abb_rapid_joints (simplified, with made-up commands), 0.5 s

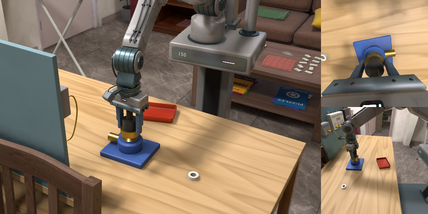R joints 9 62 14 61 -15 59 14, 727 -25 96, 0 0 -100, -14 -99 0, 57. Torso joints 555. Base. Camera 1674 485 787, -80 -34 -50, -40 92 1
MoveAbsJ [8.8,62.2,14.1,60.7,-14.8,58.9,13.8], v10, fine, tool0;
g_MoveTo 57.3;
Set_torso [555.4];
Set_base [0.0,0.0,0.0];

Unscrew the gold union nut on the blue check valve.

MoveAbsJ [8.7,62.4,14.0,60.4,-14.9,59.5,13.4], v10, fine, tool0;
g_MoveTo 70.3;
